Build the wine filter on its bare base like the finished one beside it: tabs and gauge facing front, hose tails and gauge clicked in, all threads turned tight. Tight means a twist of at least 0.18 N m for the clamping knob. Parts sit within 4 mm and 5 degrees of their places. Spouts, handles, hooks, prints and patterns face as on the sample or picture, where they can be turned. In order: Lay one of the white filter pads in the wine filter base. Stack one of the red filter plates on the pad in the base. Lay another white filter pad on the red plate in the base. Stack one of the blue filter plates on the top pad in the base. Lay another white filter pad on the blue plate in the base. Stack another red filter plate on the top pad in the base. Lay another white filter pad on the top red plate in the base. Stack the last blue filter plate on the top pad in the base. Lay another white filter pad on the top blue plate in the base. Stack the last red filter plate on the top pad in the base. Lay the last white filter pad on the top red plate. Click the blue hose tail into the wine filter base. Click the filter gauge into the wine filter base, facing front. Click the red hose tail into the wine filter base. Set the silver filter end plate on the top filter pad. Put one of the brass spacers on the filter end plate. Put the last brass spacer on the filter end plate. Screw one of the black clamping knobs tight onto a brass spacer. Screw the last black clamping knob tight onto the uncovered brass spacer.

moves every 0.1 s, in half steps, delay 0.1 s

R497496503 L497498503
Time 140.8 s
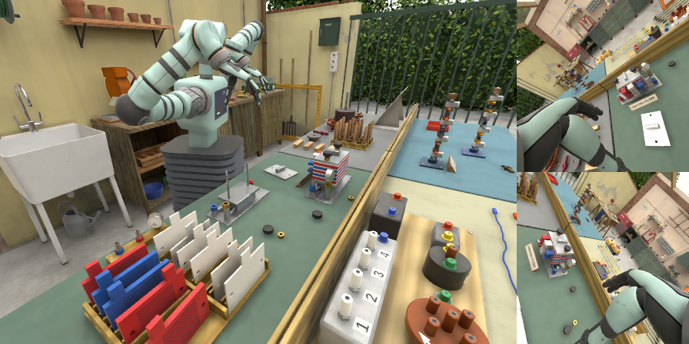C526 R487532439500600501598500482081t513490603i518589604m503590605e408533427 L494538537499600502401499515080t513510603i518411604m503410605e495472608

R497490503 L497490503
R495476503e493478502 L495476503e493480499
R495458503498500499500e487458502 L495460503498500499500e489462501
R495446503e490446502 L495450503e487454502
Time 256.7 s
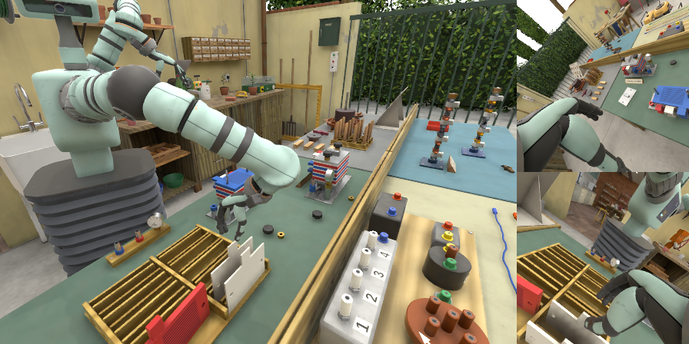C526 R483591360485597479419500558030t513518605i518560605m503561606e448513359 L420521481498600501415499447080t513510603i518411604m503410605e370455533

hold
R499498502t500504500i500497500m500496500
R499508504t500506500i500495500m500494500
R499520504i500495500
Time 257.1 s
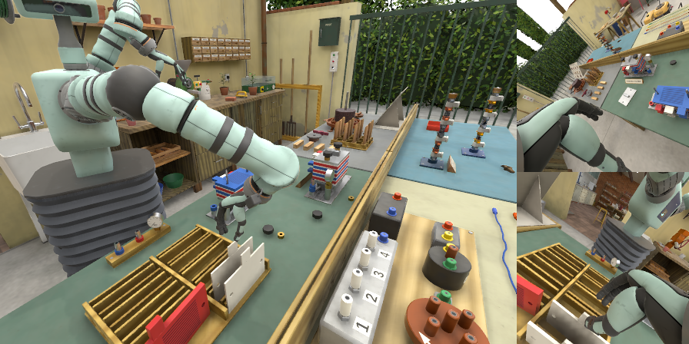C526 R483593360485597479418500558025t513521605i517558605m503558606e448513359 L420521480498600501415499447080t513510603i518411604m503410605e370455533

R499532504500502500500t500511497i500493498m500496498
R497538503t500501500i500498500m500499500
R497534503
R499524502
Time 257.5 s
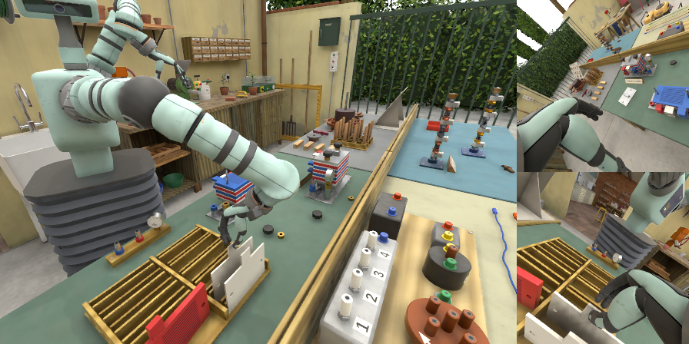C526 R483600361484596479419500559015t513527604i517553605m503554605e450517361 L420521481498600501415499447080t513510603i518411604m503410605e370455533

R497512500
hold
hold
hold
hold
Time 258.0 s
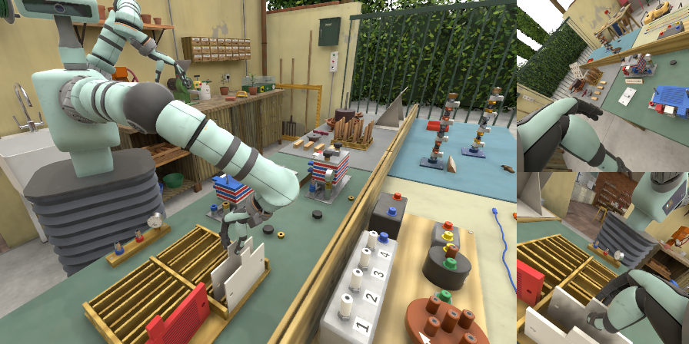C526 R483603361485597479419500559018t513524605i517554605m503555606e451520362 L420521481498600501415499447080t513510603i518411604m503410605e370455533

hold
R497496503
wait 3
Rt501511499i500491500m500491499
hold
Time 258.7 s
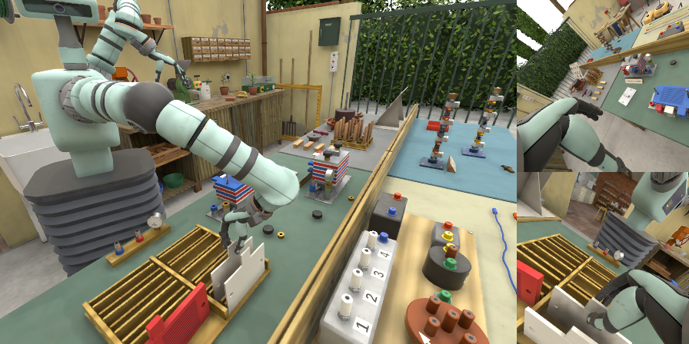C526 R483603361485597479419500559015t513525605i518553606m503553606e451520362 L420521481498600501415499447080t513510603i518411604m503410605e370455533

Rm500492500
Rm500497500
Rt500503499m500498500
Rt499505499i500497499m500497499
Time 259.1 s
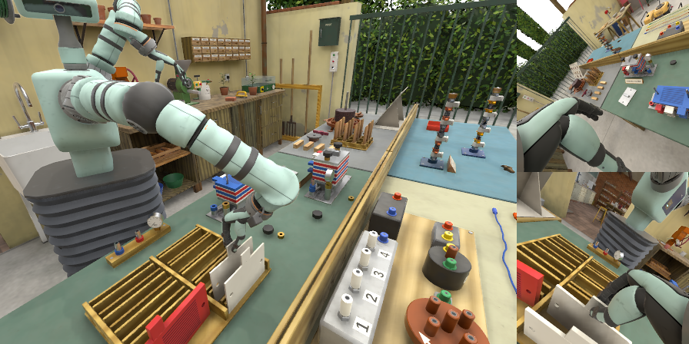C526 R483603361485597479419500559002t514533604i518547606m503547606e451520362 L420521481498600501415499447080t513510603i518411604m503410605e370455533

Rt499507499i500496499
Rt499508498i500495498m501496499
Rt499510497i500494497m501496498
R497496500t499510496
